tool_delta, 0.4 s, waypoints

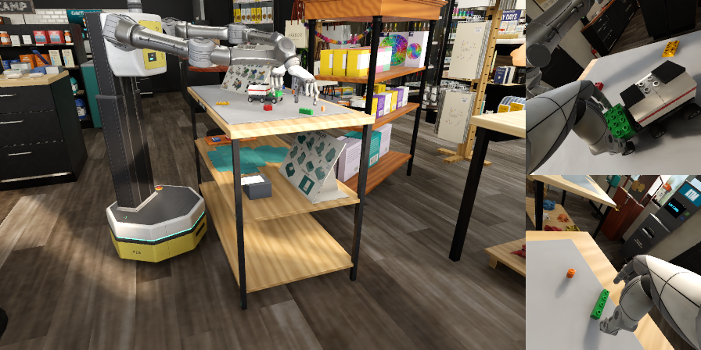R 176 254 1423, 0 100 0, 71 0 -70, 51, tips 11 5 134, 17 97 135, 7 47 80, -11 44 71. L 61 261 1713, -1 100 1, 39 0 92, 38, tips 13 -14 134, 15 -87 134, 7 -48 68, -11 -46 60. Base. Camera 1167, -1 38 92, 100 2 0

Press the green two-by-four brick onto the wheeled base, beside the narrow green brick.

R501501502500500500501t500500500i500500500m500500500r500500499 L501502515500501499485t503465492i504532493m500500500r500501501 B500500500
